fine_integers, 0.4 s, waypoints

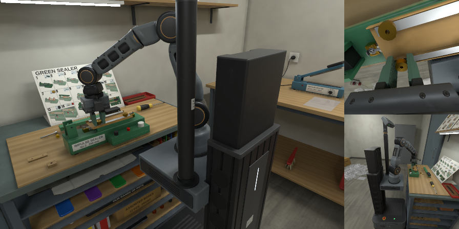R 326 275 117, 0 0 -100, -14 -99 0, 22. Base. Camera -452 576 467, 68 -62 -39, -68 -74 -2
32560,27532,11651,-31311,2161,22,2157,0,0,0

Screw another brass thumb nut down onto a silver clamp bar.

32482,27492,11747,-26698,16418,99,1173,14,2,0
